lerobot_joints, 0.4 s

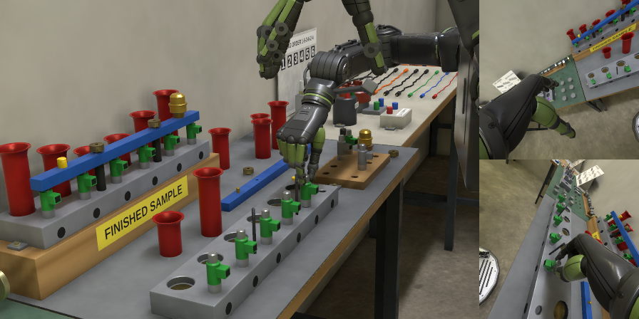R joints 80 54 -86 129 76 -51 14, 369 -73 101, 0 6 -100, 44 90 6, 2, tips 16 35 124, 16 60 126, 7 44 65, -10 42 57, -22 41 52. L joints 123 85 -58 118 103 -114 35, 282 383 396, 0 0 -100, -100 0 0, 96, tips 15 12 123, 21 -106 124, 4 -106 125, -13 -107 122, -28 -104 102. Torso joints 415. Base. Camera 197 1100 519, 24 -92 -30, -97 -24 -4
{"right_j1.pos": 80.0, "right_j2.pos": 54.0, "right_j3.pos": -85.9, "right_j4.pos": 128.9, "right_j5.pos": 75.8, "right_j6.pos": -50.8, "right_j7.pos": 13.5, "right_grip.pos": 2, "right_thumb_x.pos": 15.6, "right_thumb_y.pos": 35.2, "right_thumb_z.pos": 124.4, "right_index_x.pos": 15.6, "right_index_y.pos": 60.2, "right_index_z.pos": 125.7, "right_middle_x.pos": 6.8, "right_middle_y.pos": 44.1, "right_middle_z.pos": 64.9, "right_ring_x.pos": -10.1, "right_ring_y.pos": 42.0, "right_ring_z.pos": 57.1, "right_little_x.pos": -21.6, "right_little_y.pos": 41.5, "right_little_z.pos": 51.9, "left_j1.pos": 122.7, "left_j2.pos": 85.4, "left_j3.pos": -58.0, "left_j4.pos": 117.9, "left_j5.pos": 103.5, "left_j6.pos": -114.4, "left_j7.pos": 35.4, "left_grip.pos": 100, "left_thumb_x.pos": 15.1, "left_thumb_y.pos": 12.0, "left_thumb_z.pos": 123.1, "left_index_x.pos": 21.1, "left_index_y.pos": -105.7, "left_index_z.pos": 124.2, "left_middle_x.pos": 4.0, "left_middle_y.pos": -106.2, "left_middle_z.pos": 125.3, "left_ring_x.pos": -12.5, "left_ring_y.pos": -106.9, "left_ring_z.pos": 121.5, "left_little_x.pos": -28.1, "left_little_y.pos": -104.4, "left_little_z.pos": 102.2, "t1.pos": 414.9, "forward.pos": 0.0, "left.pos": 0.0, "turn_left.pos": 0.0}

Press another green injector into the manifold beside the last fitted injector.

{"right_j1.pos": 79.1, "right_j2.pos": 53.4, "right_j3.pos": -86.5, "right_j4.pos": 128.4, "right_j5.pos": 74.9, "right_j6.pos": -50.7, "right_j7.pos": 13.0, "right_grip.pos": 0, "right_thumb_x.pos": 16.5, "right_thumb_y.pos": 41.0, "right_thumb_z.pos": 122.9, "right_index_x.pos": 16.4, "right_index_y.pos": 54.6, "right_index_z.pos": 124.2, "right_middle_x.pos": 6.8, "right_middle_y.pos": 44.2, "right_middle_z.pos": 65.1, "right_ring_x.pos": -10.2, "right_ring_y.pos": 42.0, "right_ring_z.pos": 57.6, "right_little_x.pos": -21.0, "right_little_y.pos": 41.5, "right_little_z.pos": 51.3, "left_j1.pos": 122.6, "left_j2.pos": 85.3, "left_j3.pos": -58.0, "left_j4.pos": 117.9, "left_j5.pos": 103.4, "left_j6.pos": -114.4, "left_j7.pos": 35.4, "left_grip.pos": 100, "left_thumb_x.pos": 15.1, "left_thumb_y.pos": 12.0, "left_thumb_z.pos": 123.1, "left_index_x.pos": 21.1, "left_index_y.pos": -105.6, "left_index_z.pos": 124.2, "left_middle_x.pos": 4.0, "left_middle_y.pos": -106.2, "left_middle_z.pos": 125.3, "left_ring_x.pos": -12.5, "left_ring_y.pos": -106.9, "left_ring_z.pos": 121.5, "left_little_x.pos": -28.1, "left_little_y.pos": -104.4, "left_little_z.pos": 102.2, "t1.pos": 414.9, "forward.pos": 0.0, "left.pos": -0.1, "turn_left.pos": 0.0}
